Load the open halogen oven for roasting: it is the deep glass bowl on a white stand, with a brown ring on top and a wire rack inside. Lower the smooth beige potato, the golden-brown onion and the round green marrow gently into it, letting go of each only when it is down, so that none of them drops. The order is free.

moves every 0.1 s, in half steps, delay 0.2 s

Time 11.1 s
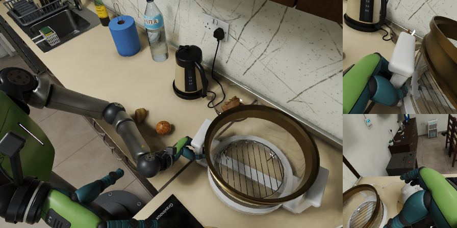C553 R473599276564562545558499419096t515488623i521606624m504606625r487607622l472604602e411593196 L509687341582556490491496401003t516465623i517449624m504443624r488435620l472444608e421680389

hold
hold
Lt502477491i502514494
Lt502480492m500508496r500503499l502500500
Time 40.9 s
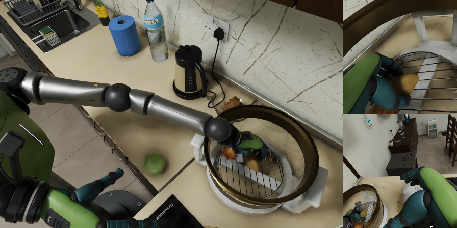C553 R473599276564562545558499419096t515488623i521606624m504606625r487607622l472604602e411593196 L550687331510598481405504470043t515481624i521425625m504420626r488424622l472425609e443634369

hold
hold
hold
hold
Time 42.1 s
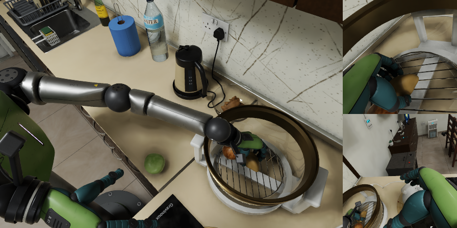C553 R473599276564562545558499419096t515488623i521606624m504606625r487607622l472604602e411593196 L550687331510598481405504470047t515483624i521423625m504418625r487423622l472423609e443634369

Lt500511500i500490500m500491500r500489500l500487499
Li500491500m500494500
Lm500499500
Lm500502500l500499500
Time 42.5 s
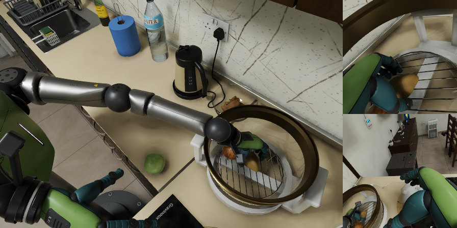C553 R473599276564562545558499419096t515488623i521606624m504606625r487607622l472604602e411593196 L550688331510598481405504470068t515494624i521413625m504409625r487411622l472410608e443634369

hold
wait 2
L498482501
L495460504498500501500l501501500
L486440509496502499500
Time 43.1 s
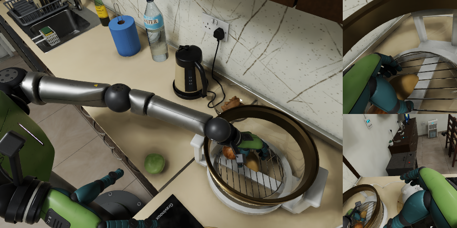C553 R473599276564562545558499419096t515488623i521606624m504606625r487607622l472604602e411593196 L549686331510598481405504470068t515495624i521412625m504411626r487411622l472409609e443633370

L479428512494502500500t500503500i500497500m500498500r500498500l500499500
L470414517492504501500t500508500i500492500m500492500r500492500l500494498
L462408517491506499500t500513500i500487500m500487500r500487500l500490496e495466586
L455406522489506499500t500514499m500486500l500491496
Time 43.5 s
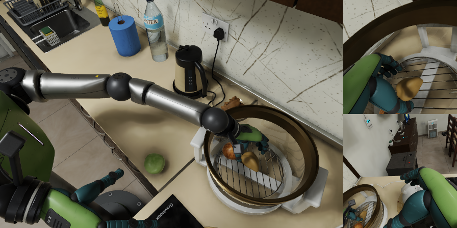C553 R473599276564562545558499419096t515488623i521606624m504606625r487607622l472604602e411593196 L545671333510597477404503472074t515498625i521408625m504409626r487408622l472407608e444629385

L447410524489506499500r500492500
L437420526489508498500i500496499r500495500l499494497
L427430529486508496500
L419446534486508496500e461494598
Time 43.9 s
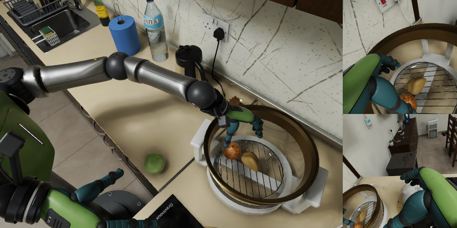C553 R473599276564562545558499419096t515488623i521606624m504606625r487607622l472604602e411593196 L533651338511595469403503476096t515511623i521397625m504395626r487395622l472398604e441623404

L410462535486510496500e453502598
L404484535486512496500e446516596
L398502537485512494500e437526595
L400518534485512494500
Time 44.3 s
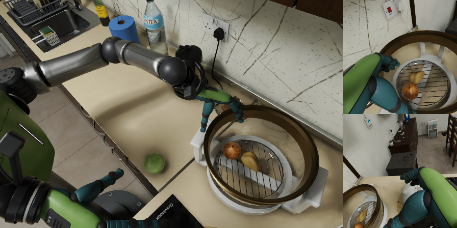C553 R473599276564562545558499419096t515488623i521606624m504606625r487607622l472604602e411593196 L515642346512591459402505482096t515512623i521395624m504395626r487394622l472396602e431624425

L402532533485512494500
L405544530486510496500
L408550529486510496500
L413556525488512496500
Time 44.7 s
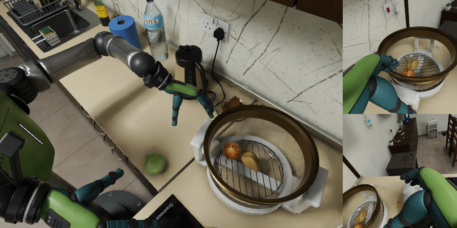C553 R473599276564562545558499419096t515488623i521606624m504606625r487607622l472604602e411593196 L493648353513585449401509489096t515512623i521395624m504395626r487394622l472396602e415632443

L415560523488512496500e409520554
L415564518486510496500e409516548
L418570515486510496500e410516539
L427572510488508496500e421516529
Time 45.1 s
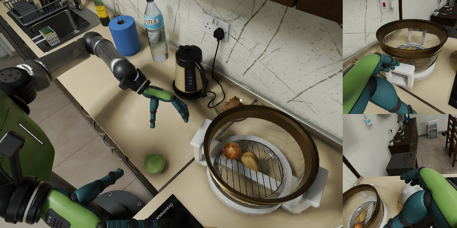C553 R473599276564562545558499419096t515488623i521606624m504606625r487607622l472604602e411593196 L476658357513580442401512495096t515512623i521395624m504395626r487394622l472396602e395637456

L436570503490506495500
L454562490492506496500
L473552482
L489530487
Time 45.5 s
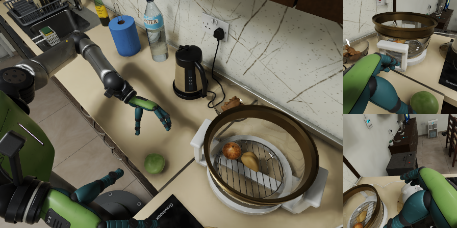C553 R473599276564562545558499419096t515488623i521606624m504606625r487607622l472604602e411593196 L460675358512574434401515499096t515512623i521395624m504395626r487394622l472396602e381641460

L497510497500500500500
hold
hold
L502500499
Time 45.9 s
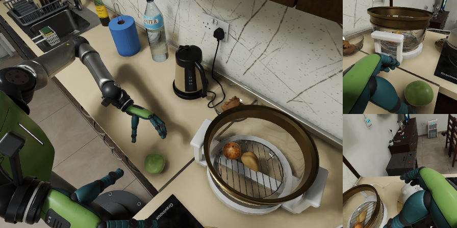C553 R473599276564562545558499419096t515488623i521606624m504606625r487607622l472604602e411593196 L459679356512573433401516500096t515512623i521395624m504395626r487394622l472396602e381644459

hold
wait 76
L502502499501502502500
L509506497501510510500
L520512489500518519500
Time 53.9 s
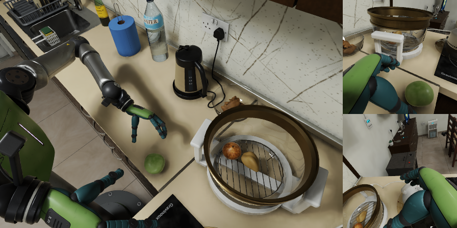C553 R473599276564562545558499419096t515488623i521606624m504606625r487607622l472604602e411593196 L459679356511574433401515500096t515512623i521395624m504395626r487394622l472396602e381644459

L526524476500520519500
L524540464501518515500
L510554454499506504500
L497560448500492494500t500497501i500502501m500502500r500503500l500502501
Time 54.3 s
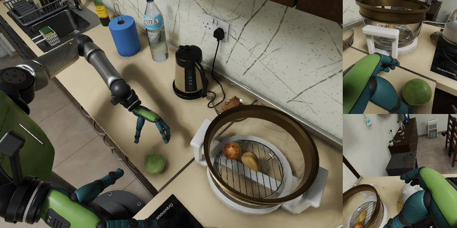C553 R473599276564562545558499419096t515488623i521606624m504606625r487607622l472604602e411593196 L463684351492574433401502514096t515512623i521395624m504395626r487394622l472396602e392643456

L490556451499484485500
L488542460498482482500t500495501i500505501r500501500e483584468
L493532468499484484500t500497501i500502501m500499500r500503500l500503502e484568472
L499524473501488489500t500493502i500503501m500501500
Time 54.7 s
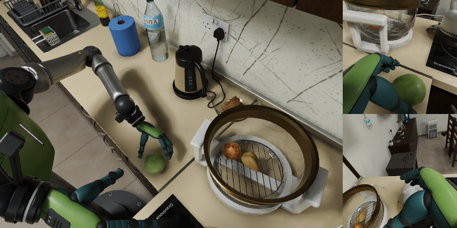C553 R473599276564562545558499419096t515488623i521606624m504606625r487607622l472604602e411593196 L462695342502574433401509507096t515509624i521397625m504396626r487397622l472398603e392659449

L501512485501494496500t499499500i500501500r500501500l500499499
Lt499498500m500500499r500501500l500501500
Lt500493501i500504501m500501500
Lt500486502i500504500m500503500
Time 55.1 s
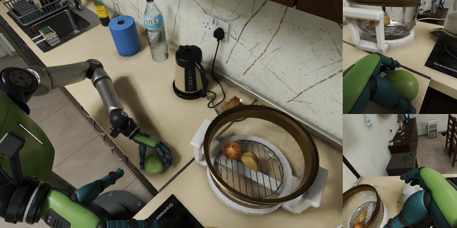C553 R473599276564562545558499419096t515488623i521606624m504606625r487607622l472604602e411593196 L462699337512573433401515500089t515505625i521403627m504397625r487398622l472401605e391666445

L502500499t500501499i500494498m500503500r500501500l500499500
L506500492t500507498i500494498m500505500r500503500
L510502486t500505499i500491498m500501500
L507502489t500492501i500498500m500503501
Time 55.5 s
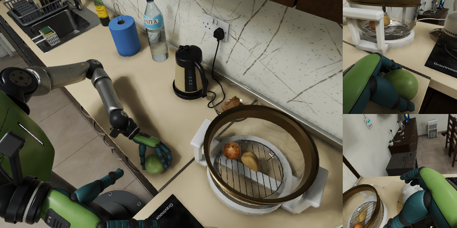C553 R473599276564562545558499419096t515488623i521606624m504606625r487607622l472604602e411593196 L463699336511573433401515500083t515501625i521405627m504400625r487400622l472402606e392667444

Lt500483501i500503500m500504500
Lt500483501i500506501r500502500l500502501
Lt500491500r500503500
Lt500495500i500502500m500502500r500503500l500502501
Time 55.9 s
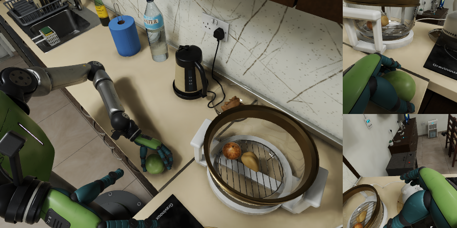C553 R473599276564562545558499419096t515488623i521606624m504606625r487607622l472604602e411593196 L464699335511573433401515500070t516490626i521406627m504405625r487402622l472402606e393667443

Lt500495499i500502500
Lt500496500
L500498500t500492499i500507500m500506500r500505500l500504502
L501494502t500492498i500509499m500508499r500507500l500506502
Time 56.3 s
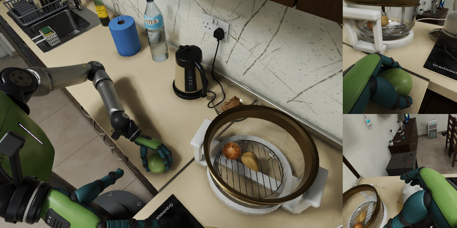C553 R473599276564562545558499419096t515488623i521606624m504606625r487607622l472604602e411593196 L464699335511573433401515500063t516485625i521407627m504406625r487405622l472404607e393667443

L501488502t500491498m500507500r500507500l500506502
L504472505501502502500t500488498i500507499m500507500r500501500l500505501
L507454508501504504500t501486498i500507499m500508500r500501500l500506500
L519428513505508509500t500485498l500502500
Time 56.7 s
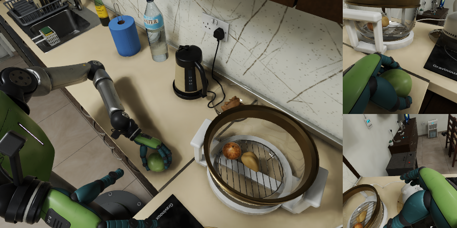C553 R473599276564562545558499419096t515488623i521606624m504606625r487607622l472604602e411593196 L464696336511574433401515500058t516485625i521413626m504411625r487410622l472411609e394665444

L530408515511510513500t500485498i500507500m500508500l501501500
L540396512513510513500t500485498i500508500r500502500l501501500
L544396506512510511500m500508499e558414495
L547396501511510509500
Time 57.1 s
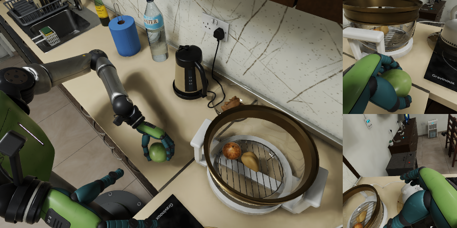C553 R473599276564562545558499419096t515488623i521606624m504606625r487607622l472604602e411593196 L469679339500578438400507507056t516484624i521414626m504412626r487410622l472413609e404650446

L550398498513508506500
L554402492512506504500
L561406488511504502500
L571416484513502500500
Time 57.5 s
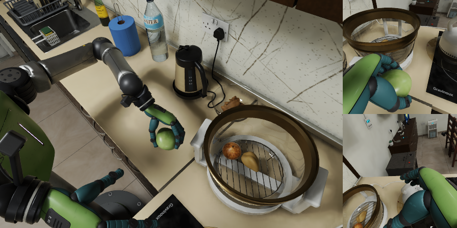C553 R473599276564562545558499419096t515488623i521606624m504606625r487607622l472604602e411593196 L480657338492584446401500514055t516484624i521415626m504413625r487411622l472414609e416635441

L578424482512502498500
L585436477512502498500e556450435
L591452475512502498500e551452428
L599472473514500497500
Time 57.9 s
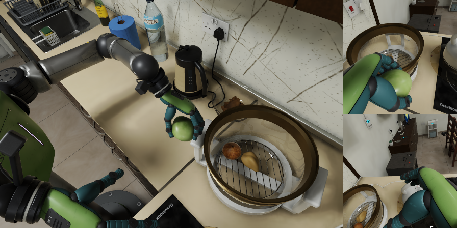C553 R473599276564562545558499419096t515488623i521606624m504606625r487607622l472604602e411593196 L499639334491589454401499517055t516484624i521415626m504413625r487411622l472414609e429625428

L602494470513500495500
L599518468511500494500
L597538467511500494500
L586558467511498494500
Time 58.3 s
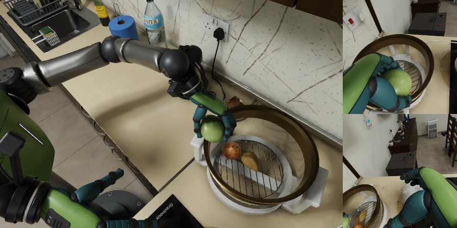C553 R473599276564562545558499419096t515488623i521606624m504606625r487607622l472604602e411593196 L521640327492592463402499518055t516484624i521415626m504413625r487411622l472414609e439619409

L575570466511498494500
L564582465509498495500
L554588465508498493500
L541598465508498493500e504528425
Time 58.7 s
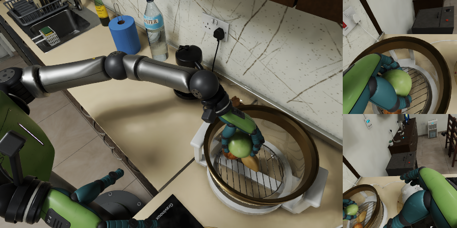C553 R473599276564562545558499419096t515488623i521606624m504606625r487607622l472604602e411593196 L535653320495595468402500518055t516484624i521415626m504413625r487411622l472414609e444622388

L531598466506496494500e500522430
L522592471506496494500e498526437
L513582477504498494500
L508566485503498497500
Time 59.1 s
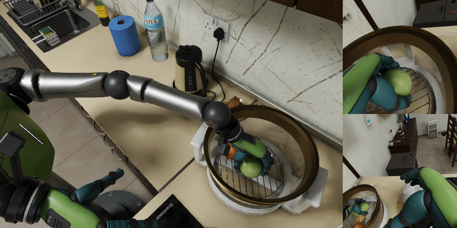C553 R473599276564562545558499419096t515488623i521606624m504606625r487607622l472604602e411593196 L542675313499596473401503516055t516484624i521415626m504413625r487411622l472414609e444628372

L504550492503498497500
L501526496
hold
hold
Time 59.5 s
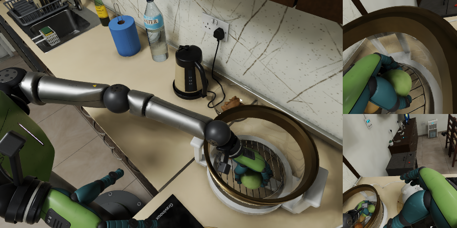C553 R473599276564562545558499419096t515488623i521606624m504606625r487607622l472604602e411593196 L543684311501597475401505515055t516484624i521415626m504413625r487411622l472414609e443633366

hold
L500500500
L500502500
L500504500
L500504500
L500504500
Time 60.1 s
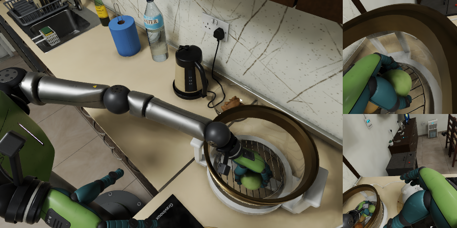C553 R473599276564562545558499419096t515488623i521606624m504606625r487607622l472604602e411593196 L543685311501597475401505515055t516484624i521415626m504413625r487411622l472414609e443633366

L500504500
L500504500
hold
L500502500
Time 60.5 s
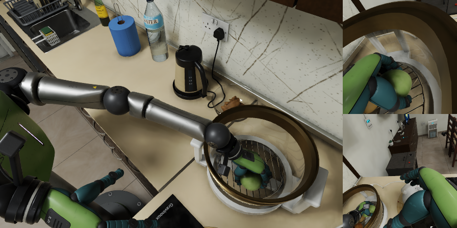C553 R473599276564562545558499419096t515488623i521606624m504606625r487607622l472604602e411593196 L543686311501597475401505515055t516484624i521415626m504413625r487411622l472414609e443633365

L501504502
L501504502
L500504500t499485498m501508499l500501500
hold
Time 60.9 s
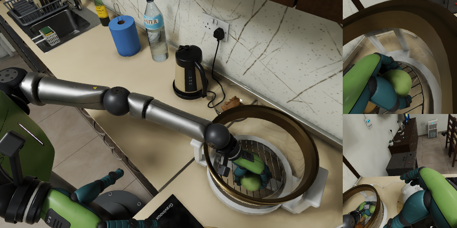C553 R473599276564562545558499419096t515488623i521606624m504606625r487607622l472604602e411593196 L543687311501597475401505515055t516484624i521415626m504413625r487411622l472414609e443634365

L500498500
hold
hold
hold
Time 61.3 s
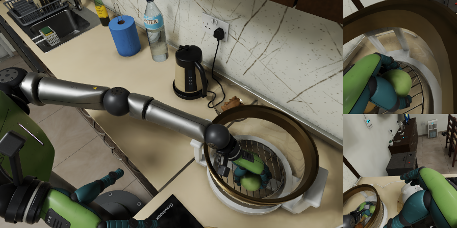C553 R473599276564562545558499419096t515488623i521606624m504606625r487607622l472604602e411593196 L543687311501597475401505515055t516484624i521415626m504413625r487411622l472414608e443634365

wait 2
L500500500
hold
L500502500t500489499i500506500m501506499
Lt500496500i500502500m500502500
L500502500t500501500i500499500m500499500r500499500l500499500
Lt500501500i500498500m500498500r500498500
Lt500501500i500498500m500498500r500497500l500497500
Lt500501500i500497500m500498500r500497500
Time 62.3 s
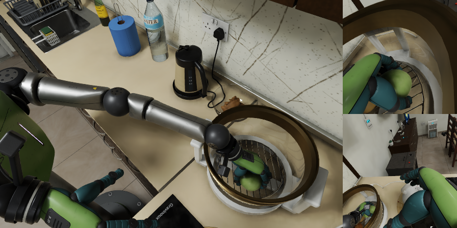C553 R473599276564562545558499419096t515488623i521606624m504606625r487607622l472604602e411593196 L543687311501597475401505515059t516487625i521413626m504411625r487410622l472413608e443634365

Lt500507500i500495500m500495500r500494500l501496500
Lt499517500i500489500m500490500r500490500l501493498
Lt499520499m500490500r500491500l501493498
Lt499514499i500495500m500495500r500495500l500494497
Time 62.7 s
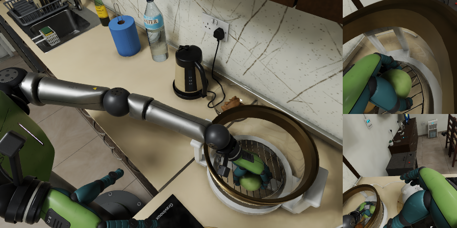C553 R473599276564562545558499419096t515488623i521606624m504606625r487607622l472604602e411593196 L543687311501597475401505515079t515498625i521404626m504403626r487401622l473406607e443634365

Lt500503500m500501500r501500500
Lt500498500i500501500r501503500l499498499
Ll500501501
Lt500498500
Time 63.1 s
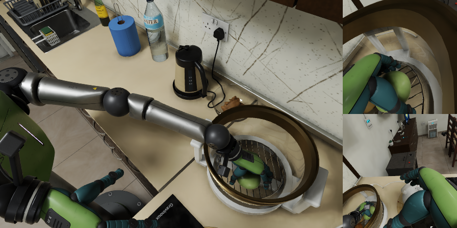C553 R473599276564562545558499419096t515488623i521606624m504606625r487607622l472604602e411593196 L543687311501597475401505515089t515506624i521402626m504402626r488399622l472401605e443634365

Lr500501500l500500501
L500498500
L501484502
L500470506498496501500
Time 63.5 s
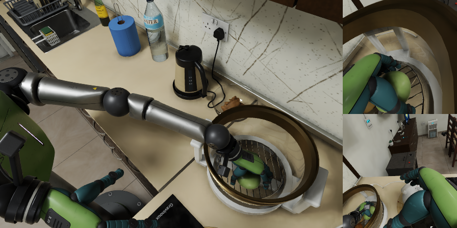C553 R473599276564562545558499419096t515488623i521606624m504606625r487607622l472604602e411593196 L543687311501597475401505515086t515504624i521402626m504402626r488401622l472403606e443634365

L499460511496494501500
L499454515496492501500
L498438524494486502500
L493424534492482501500t500497500i500502500m500502500r500502500l500503501
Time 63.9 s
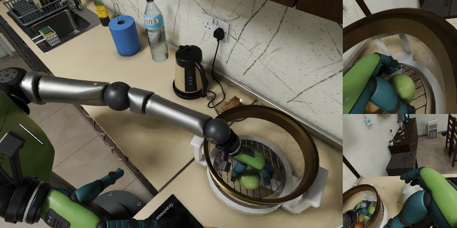C553 R473599276564562545558499419096t515488623i521606624m504606625r487607622l472604602e411593196 L543677314502596473401505510086t515504624i521402626m504402626r488402622l472403606e444631371

L483416544490476501500t500491500i500507500m500508500r500507500l500508503
L473412551488472502500t500488500i500511500m500512500r500511500l500512503e495454590
L464416555487472500500t500489500i500510500m500512500r500511500l500506501e489454597
L452422558487470498500t500490500i500510500m500511500r500511500l499501499
